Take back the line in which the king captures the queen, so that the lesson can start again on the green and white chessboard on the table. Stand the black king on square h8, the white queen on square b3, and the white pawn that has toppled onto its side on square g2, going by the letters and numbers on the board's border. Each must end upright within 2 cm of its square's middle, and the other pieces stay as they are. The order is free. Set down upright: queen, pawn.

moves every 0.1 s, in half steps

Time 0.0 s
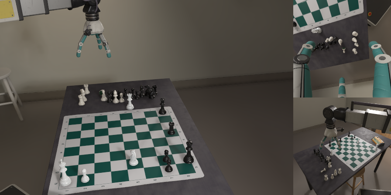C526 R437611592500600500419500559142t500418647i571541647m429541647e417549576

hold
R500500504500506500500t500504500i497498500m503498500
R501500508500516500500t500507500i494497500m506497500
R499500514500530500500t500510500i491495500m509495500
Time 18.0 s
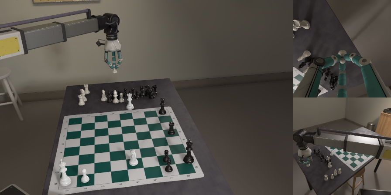C526 R452646640500600500583500555010t500488646i512507646m489507646e434584621

hold
hold
R499500480
R497500456500498500500
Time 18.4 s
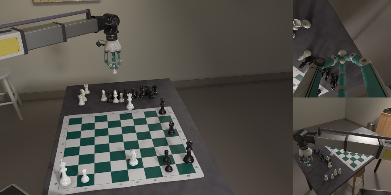C526 R451646637500600500583500555010t500488646i512507646m489507646e434585620

R495498426
R494500406500498500500
R493500388500498500500
R492500378498498500500
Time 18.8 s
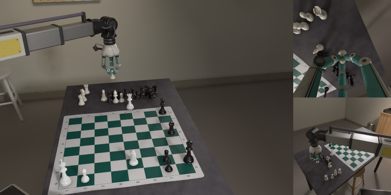C526 R450646616500600501582500557010t500488646i512507646m489507646e432585602

R492498374498498500500
R492500374
R492500374
R492500374
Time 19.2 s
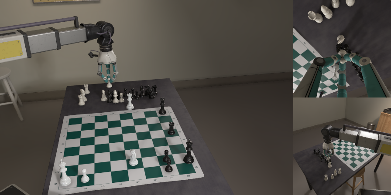C526 R449646590500600500582500557010t500488646i512507646m489507646e429585578

R492498374500502500500
R492500374
R492500374498504500500
R492500376498506500500
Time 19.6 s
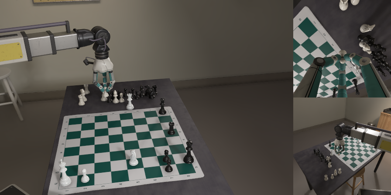C526 R448646563500600500583500555010t500488646i512507646m489507646e426584554

R492500376498506500500
R492500374500506500500
R492500374500508500500
R492500374498508500500
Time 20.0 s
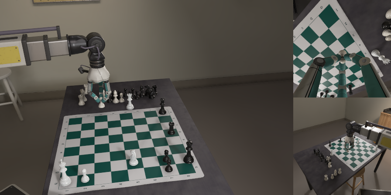C526 R447646537500600501586500551010t500488646i512507646m489507646e423584532

R492500374498508500500
R492500374498510500500
R492500374498512498500
R492500376498512498500
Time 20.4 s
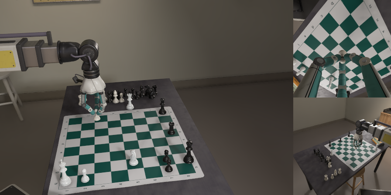C526 R445646510500600500590499544010t500488646i512507646m489507646e420584510

R492500376498510500500
R492500374498510500500
R492500374498512500500
R490500376498512500500
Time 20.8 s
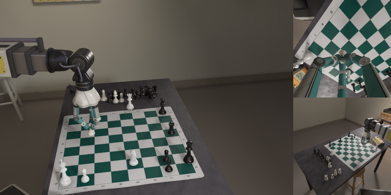C526 R444646483500600500593500537010t500488646i512507646m489507646e419584489

R492500386498510500500
R493500398498508500500
R495500420498508500500
R496500442
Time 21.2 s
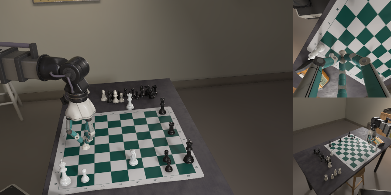C526 R443646464500600500595500531010t500488646i512507646m489507646e418584472

R498500466500502500500
R499500484500502500500
R500500496
hold
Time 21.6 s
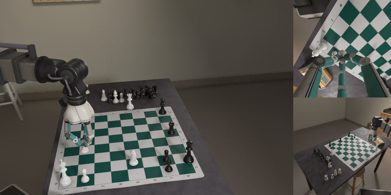C526 R443646460500600500595500531010t500488646i512507646m489507646e418584468

hold
R500504500
R500516500e502516500
R500534500e502532500
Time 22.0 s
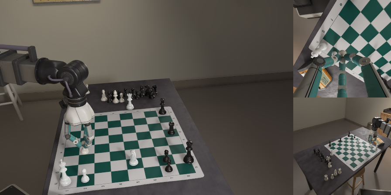C526 R443648460500600500595500531010t500488646i512507646m489507646e418586468

R500550500e502544500
R500558500e502548500
R500560500e502546500
R500558500e502546500
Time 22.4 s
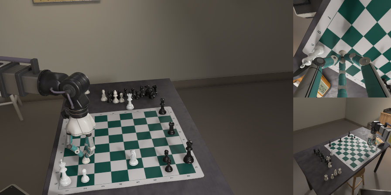C526 R443658460500600500595500531010t500488646i512507646m489507646e418596468

R500556500e502546500
R500544500e502544500
R500526500e502526500
hold
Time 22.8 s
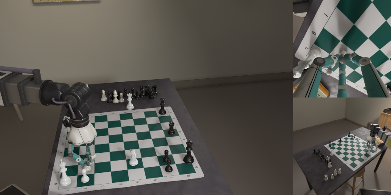C526 R443666460500600500595500531009t500489646i512507646m489507646e418604468

hold
hold
hold
Rt500501500i497499499m502498499
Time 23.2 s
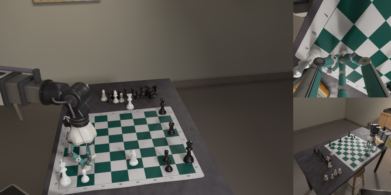C526 R443665460500600500595500531010t500488646i512507646m489507646e418604468

Rt500501500i499500500m501500500
Rt500499500i501500500m499500500
Ri501500500m499501500
Rt500499500i501501500
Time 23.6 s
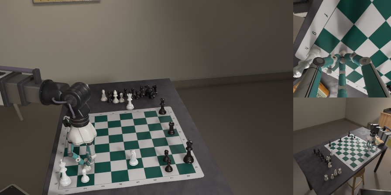C526 R443665460500600500595500531012t500487647i514507647m488507647e418604468

Rt500499500i501501500m499501500
Rt500495500i504502500m496502500
Rt500491500i507504500m493504500
Rt500488500i509505500m491505500
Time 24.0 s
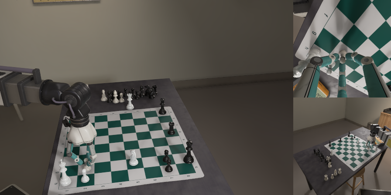C526 R443665460500600500595500531023t500481647i518510647m484510647e418604468

Rt500490500m492504500
hold
hold
hold
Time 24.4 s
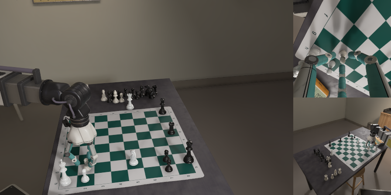C526 R443665460500600500595500531037t500473647i523513647m477513647e418604468

hold
hold
hold
R500496500
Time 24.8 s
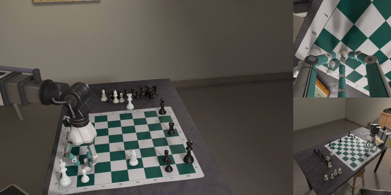C526 R443665460500600500595500531037t500473647i523513647m477513647e418604468

R500486500e502486500
R500468500e502470500
R500452500e502458500
R500442500e502452500
